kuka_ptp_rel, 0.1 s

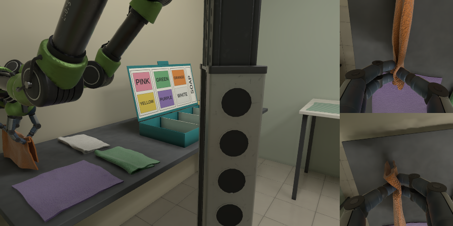R joints 8 33 65 34 -78 118, 699 -251 124, -1 -2 -100, -60 -80 2, 0, tips 0 -7 141, 12 9 144, -12 9 144. L joints -31 34 63 39 -99 89, 548 -132 124, 1 1 -100, -60 -80 -2, 1, tips 0 8 142, 12 -10 145, -12 -10 144. Torso joints 674. Base. Camera 3 608 399, 5 -97 -23, -100 -5 0

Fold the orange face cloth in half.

R: PTP_REL {A1 -0.34, A2 0.46, A3 -0.07, A4 -0.15, A5 -0.14, A6 0.50}
L: PTP_REL {A1 0.37, A2 -0.08, A3 0.81, A4 0.10, A5 -0.80, A6 0.20}
L: GRIP(0.0)
